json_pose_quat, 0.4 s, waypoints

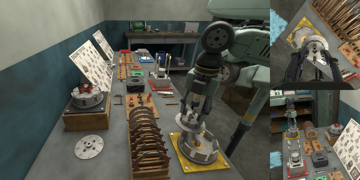R 521 -7 138, 0 -1 -100, 15 -99 1, 55. Base. Camera 903 116 431, -58 -64 -51, -75 67 1
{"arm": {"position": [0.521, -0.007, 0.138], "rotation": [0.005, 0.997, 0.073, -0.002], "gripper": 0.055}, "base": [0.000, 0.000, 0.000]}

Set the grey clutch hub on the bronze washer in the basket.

{"arm": {"position": [0.537, 0.041, 0.116], "rotation": [0.002, 0.997, 0.073, 0.000], "gripper": 0.044}}
